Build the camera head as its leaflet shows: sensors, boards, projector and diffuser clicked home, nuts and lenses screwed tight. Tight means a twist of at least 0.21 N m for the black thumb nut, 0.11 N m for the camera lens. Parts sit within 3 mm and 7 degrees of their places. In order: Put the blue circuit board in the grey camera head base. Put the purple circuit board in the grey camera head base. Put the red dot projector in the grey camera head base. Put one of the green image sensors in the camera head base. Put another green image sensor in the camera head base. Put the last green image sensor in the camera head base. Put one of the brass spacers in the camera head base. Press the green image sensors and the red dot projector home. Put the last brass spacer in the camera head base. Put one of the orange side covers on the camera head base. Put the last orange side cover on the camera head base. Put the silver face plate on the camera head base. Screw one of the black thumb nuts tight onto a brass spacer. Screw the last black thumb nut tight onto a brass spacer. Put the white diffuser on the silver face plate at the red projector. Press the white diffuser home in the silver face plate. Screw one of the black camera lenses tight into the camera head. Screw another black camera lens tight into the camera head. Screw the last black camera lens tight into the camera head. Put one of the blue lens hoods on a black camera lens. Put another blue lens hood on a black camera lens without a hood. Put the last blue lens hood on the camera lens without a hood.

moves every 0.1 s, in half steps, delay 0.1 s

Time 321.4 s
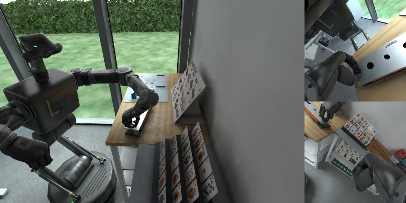C533 R398620338500600500600500499000t521544580i517548625m506543574r490540566l478539559e309602305 L466644413499600500598501482019t516471624i523437625m506438625r490457556l478458551e455597472

L497498503501452497500t500501500i500499500m500499500
L497498503502416499500
L499498503500394500500t500501500i500498500m500498500e507502598
L500498504500390500500t501501500i500497500m500497500
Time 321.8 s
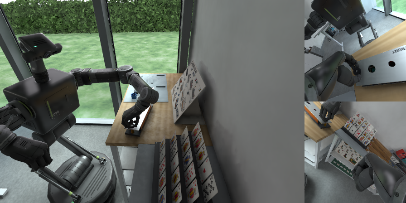C533 R398620338500600501600500499000t521544580i517548625m506543574r490540566l478539559e309602305 L466644412500600500598500521024t515475624i524436625m506436625r490457556l478458551e457597484

L500498504500388500500t502503500i500495500m500495500e492486609
L498498505500388500500t501504500i500495500m500494500r500501502l500501501
L500498504500388500500t500502500m500495500r500502506l501502505e479464593
L499498503500390500500i500498501r500501505l500502504
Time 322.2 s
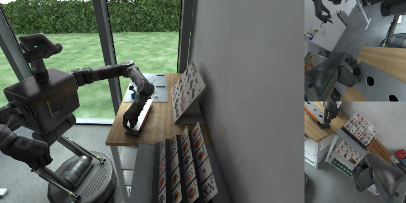C533 R398620338500600501600500499000t521544580i517548625m506543574r490540566l478539559e309602305 L466644413500600501557500582033t516478624i524430625m506430625r490458557l478459552e454593504

L499496503499402498500t499500500r500503504l501501506e474440554
L499496503499412498500r500502504e474424529
L499496503499420498500l501500504
L497498503497426499500
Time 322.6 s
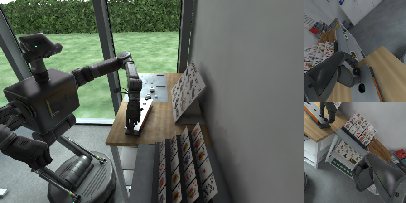C533 R398620338500600501600500499000t521544580i517548625m506543574r490540566l478539559e309602305 L466644413500600501494499600035t515478624i524429626m506428625r490461564l479461558e450579511

L497498503497428499500r500499501
L499498503500428500500r500499501e491462480
L498498501500422500500r500499501e509508481
L500498500500414500500e522536477
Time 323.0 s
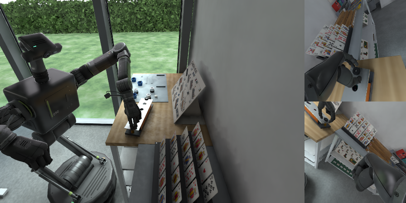C533 R398620338500600501600500499000t521544580i517548625m506543574r490540566l478539559e309602305 L466644413500600501447499585035t515478624i524429626m506428625r490460565l479460560e448572508

L501498502500406500500
L501496502500398500500
L498498501500392500500
L500498500502390499500e503482391
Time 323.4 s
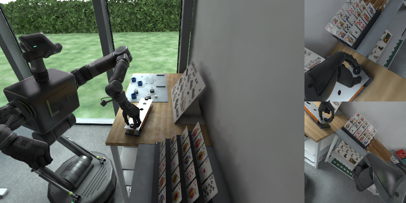C533 R398620338500600500600500499000t521544580i517548625m506543574r490540566l478539559e309602305 L466644413499600500406499535035t515478624i524429626m506428625r490460566l479460560e451573496

L498498501502390499500
L499498503502390499500e489482395
L497498503502414499500
L497498503503456501500
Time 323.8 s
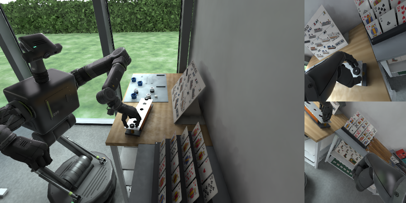C533 R398620338500600500600500499000t521544580i517548625m506543574r490540566l478539559e309602305 L466644412500600499407500462035t515478624i524429626m506428625r490460566l479460560e449570477

hold
hold
hold
L498498501500504500500t500497500i500505500m500503500
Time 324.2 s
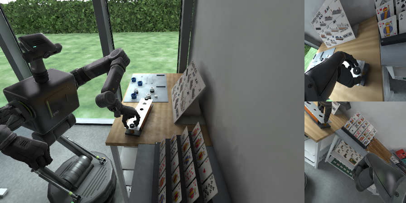C533 R398620338500600500600500499000t521544580i517548625m506543574r490540566l478539559e309602305 L466644413500600500412500452035t515478624i524429626m506428625r490460566l479460560e449571475

L498498501500508500500t500491500i500506500m500509500
L499498503500514500500t500489500i500506500m500510500
L499498503500520500500t500496500i500506500m500505500
L499498503498532501500i500502499m500502499
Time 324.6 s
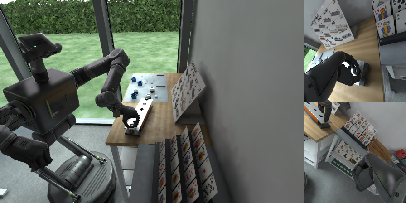C533 R398620338500600501600500499000t521544580i517548625m506543574r490540566l478539559e309602305 L466644413500600501409500458022t515471625i524434626m506435626r490460566l479460560e450570477

L499498503498546501500t500487496i499508498m500507497r500500499l500500498e500492538
L499498503500574500500t502474490i498513495m499513494r500500497
L498498501499598498500t503469487i498516494m499515493l500500497
L499498503497610499500t502478492i498511496m500512495r500500497e500516606
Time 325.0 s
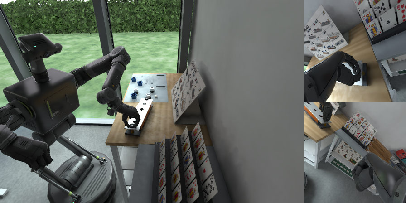C533 R398620338500600501600500499000t521544580i517548625m506543574r490540566l478539559e309602305 L466644413500600501400500497019t515470624i524436625m506436625r490460564l479460558e450571489

L499498503498612501500t502480493i498510497m500510496r500500497l501500498
L499498503500606500500r500500497l501499498
L498498501500596500500t502478492i498512496m500511495r500500497l501499498e492520570
L498498501498588501500t502475491i498513496m500513495r500500497l500500498e491512548
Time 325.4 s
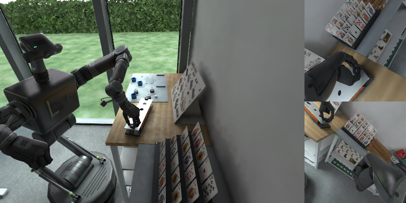C533 R398620338500600501600500499000t521544580i517548625m506543574r490540566l478539559e309602305 L466644413500600501424499566019t515470624i524436625m506436625r490460560l479460555e449575507

L498496501498580501500t503472489i498514495m500514494l500500498
L498498501497576499500r500499498l500500498
L498498501497576499500t503475491i498512496m499513495l500499498e508532514
L498498501498576501500t502480493i498509497m499510496r499499499
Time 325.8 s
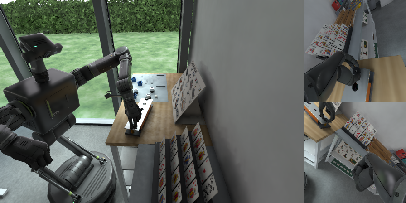C533 R398620338500600501600500499000t521544580i517548625m506543574r490540566l478539559e309602305 L466644413500600500470500595019t515470624i524437625m506436625r491459558l479460553e449580512

L498498501500578500500t503477492i498510497m500511496r499499499l500499499
L498498501500584500500t503475490i498512496m500512495l500499499
L498498501500596500500t503474490r500499499e523554454
L498498501500606500500r500498499
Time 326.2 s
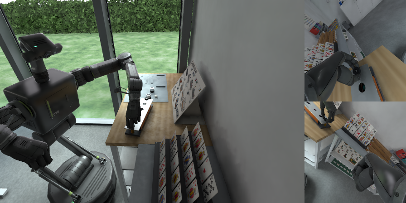C533 R398620338500600500600500499000t521544580i517548625m506543574r490540566l478539559e309602305 L466644413500600501525499597019t515470624i524437625m506436625r490458556l478458551e453591508

L496498500500612500500e521530411
L496498500500614500500
L496498500500616500500
L496498502500618500500e503506380
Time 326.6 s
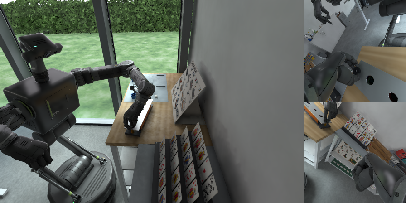C533 R398620338500600500600500499000t521544580i517548625m506543574r490540566l478539559e309602305 L467644413500600499585500553019t516470624i525437625m506437625r490457556l478458551e457597489

L496498502502616499500
L495498502504594498500
L495498502504554498500
Lt500474490i497512496m500510496
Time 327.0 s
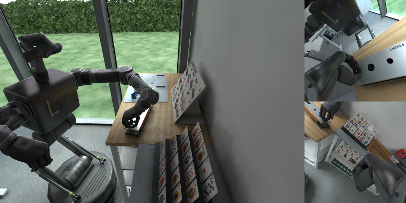C533 R398620337500600501600500499000t521544580i517548625m506543574r490540566l478539559e309602305 L466644412500600499599500486019t517471624i525437625m506438625r490457556l478458551e455597472

L497498503502504499500
hold
hold
L496498502502496499500t500479493i498509497m500508497
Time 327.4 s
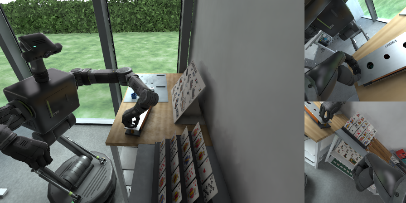C533 R398620338500600500600500499000t521544580i517548625m506543574r490540566l478539559e309602305 L466644413499600499598501482019t516471624i524437625m506437625r490457556l478458551e455597472

L496498502502486499500t500492498i499504499m500503499
L496498502501452497500t500501500i500499500m500499500e506494541
L496498502501416497500t500501500m500499500
L498498505502396499500t500501500i500498500m500498500e507498598
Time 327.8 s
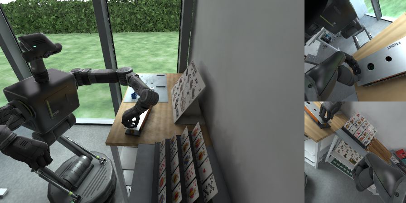C533 R398620338500600501600500499000t521544580i517548625m506543574r490540566l478539559e309602305 L466644412500600500600500503023t516474624i524436625m506437625r490457556l478458551e456596479

L501498506501390502500t501501500i500498500m500497500
L500498504500388500500t501503499i500495500m500494500r500501501l500500501e492486609
L499498503500390500500t500503500i500495500m500494500r500502504l501502503
L497498503500390500500r500501503l501502506e479466593
